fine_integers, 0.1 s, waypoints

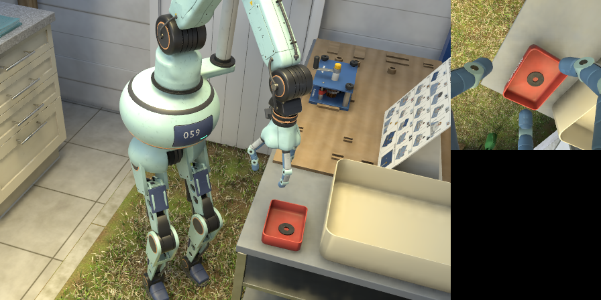R 485 -12 987, -1 0 -100, 74 67 0, 81, tips 0 -49 146, 42 24 147, -42 24 147. Base. Camera 1181 -714 1755, -64 49 -59, 56 82 8
48537,-1162,98697,-12776,-28634,41,8082,0,-4862,14646,4212,2389,14682,-4185,2388,14689,0,0,0

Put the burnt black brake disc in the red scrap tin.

done
